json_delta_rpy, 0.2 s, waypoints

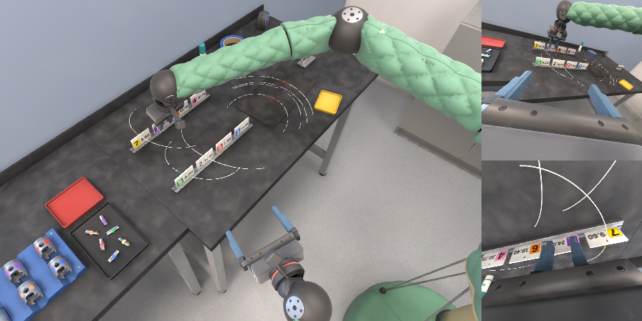R 1024 -452 56, 28 -18 -94, 55 83 0, 30. L 690 -96 156, 56 -80 -21, -81 -59 7, 110. Camera 675 193 826, 9 -56 -82, -99 -14 -1

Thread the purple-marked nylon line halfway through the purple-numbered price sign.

{"right": {"position": {"x": 4.3, "y": -1.1, "z": 1.0}, "rotation": {"roll": 3.5, "pitch": 4.6, "yaw": 0.1}}, "left": {"position": {"x": 0.0, "y": 0.4, "z": 0.0}}}
